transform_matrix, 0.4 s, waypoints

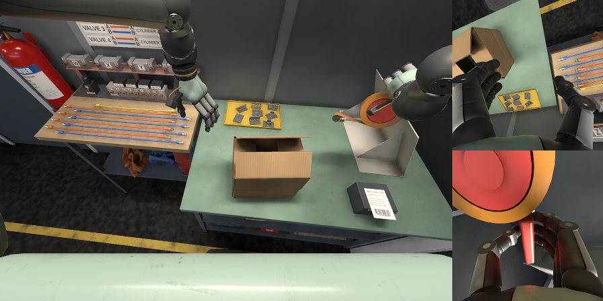R 582 -524 434, 73 -60 -33, 69 63 36, 16, tips 0 -18 144, 23 16 147, 0 15 146, -23 15 146. L 545 93 334, -6 -5 -100, 47 88 -7, 92, tips 0 56 145, 23 -54 147, 0 -54 147, -23 -54 147. Base. Head 0 55. Camera 129 -3 749, 57 0 -82, 0 -100 0
right matrix: 0.012 0.686 0.728 0.582 0.489 0.631 -0.603 -0.524 -0.872 0.363 -0.327 0.434; gripper: 0.016; thumb: 0.000 -0.018 0.144; index: 0.023 0.016 0.147; middle: 0.000 0.015 0.146; ring: -0.023 0.015 0.146
left matrix: -0.883 0.466 -0.057 0.545 0.468 0.882 -0.053 0.093 0.025 -0.074 -0.997 0.334; gripper: 0.092; thumb: 0.000 0.056 0.145; index: 0.023 -0.054 0.147; middle: 0.000 -0.054 0.147; ring: -0.023 -0.054 0.147
base: 0.000 0.000 0.000
head: 0.000 0.961

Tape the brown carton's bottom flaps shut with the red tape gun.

right matrix: 0.007 0.686 0.728 0.581 0.488 0.633 -0.601 -0.523 -0.873 0.360 -0.330 0.436; gripper: 0.001; thumb: 0.000 0.015 0.126; index: 0.023 -0.004 0.138; middle: 0.000 -0.003 0.139; ring: -0.023 -0.002 0.140
left matrix: -0.883 0.466 -0.056 0.544 0.468 0.882 -0.056 0.094 0.023 -0.075 -0.997 0.334; gripper: 0.093; ring: -0.023 -0.056 0.147
base: -0.011 0.032 -0.121
